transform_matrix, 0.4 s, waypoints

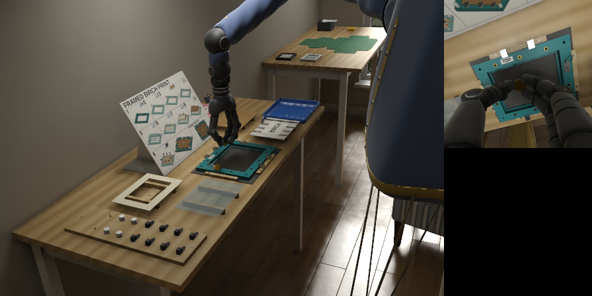R 651 -418 90, 0 1 -100, -55 -83 -1, 13, tips 0 -18 177, 15 17 178, -15 17 178. Base. Camera 228 1042 773, 26 -87 -43, -96 -26 -6
matrix: 0.835 -0.551 -0.003 0.651 -0.551 -0.834 0.012 -0.418 -0.009 -0.008 -1.000 0.090; gripper: 0.013; thumb: 0.000 -0.018 0.177; index: 0.015 0.017 0.178; middle: -0.015 0.017 0.178
base: 0.000 0.000 0.000

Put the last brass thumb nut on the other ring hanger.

matrix: 0.953 -0.302 -0.009 0.616 -0.302 -0.953 0.002 -0.519 -0.009 0.001 -1.000 0.084; gripper: 0.000; thumb: 0.000 -0.012 0.174; index: 0.015 0.013 0.176; middle: -0.015 0.011 0.176
base: 0.000 0.000 0.001
